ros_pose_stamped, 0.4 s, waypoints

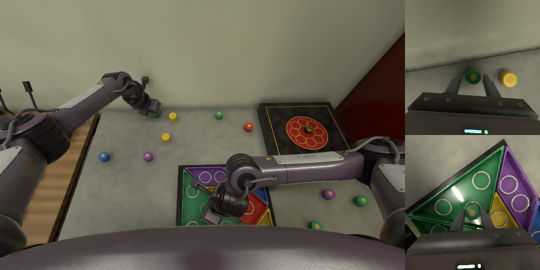R 260 -25 850, 13 22 -97, 87 -49 0, 35. L 693 209 835, 37 -10 -92, -26 -97 0, 50. Base. Camera 127 -2 1499, 54 -1 -84, -3 -100 0
right_pose: {position: {x: 0.2601, y: -0.0246, z: 0.8497}, orientation: {x: -0.856, y: -0.501, z: -0.111, w: 0.064}}
right_gripper: {position: 0.0347}
left_pose: {position: {x: 0.6935, y: 0.2094, z: 0.8350}, orientation: {x: 0.972, y: -0.129, z: 0.194, w: 0.026}}
left_gripper: {position: 0.0498}
base: {forward: 0.0000, left: 0.0000, turn_left: 0.000}

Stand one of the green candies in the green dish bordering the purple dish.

right_pose: {position: {x: 0.2600, y: -0.0247, z: 0.8479}, orientation: {x: -0.856, y: -0.501, z: -0.111, w: 0.064}}
right_gripper: {position: 0.0324}
left_pose: {position: {x: 0.6940, y: 0.2087, z: 0.8324}, orientation: {x: 0.972, y: -0.129, z: 0.194, w: 0.026}}
base: {forward: 0.0000, left: 0.0001, turn_left: 0.000}
